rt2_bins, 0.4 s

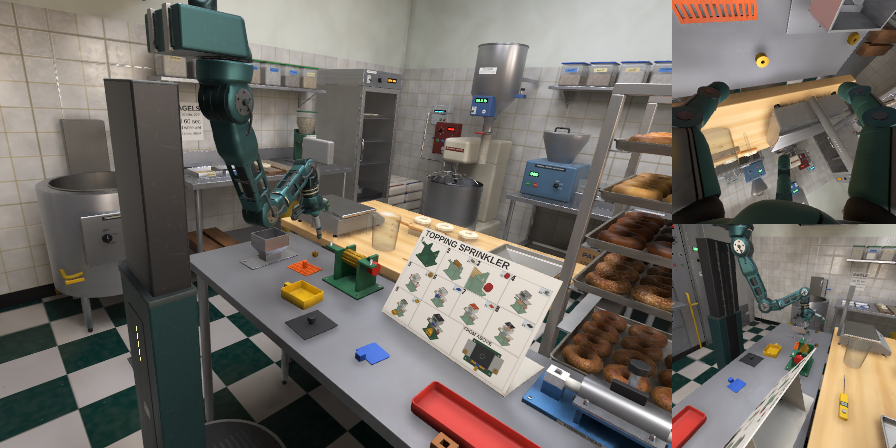R 525 179 178, 47 44 -77, 24 78 59, 135, tips 0 -76 152, 66 38 153, -66 38 153. Base. Camera -368 -886 634, 65 69 -32, 74 -67 6

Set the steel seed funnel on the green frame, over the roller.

0 92 158 130 73 128 200 20 128 128 128 128 128 128 128 128 128 128 128 128
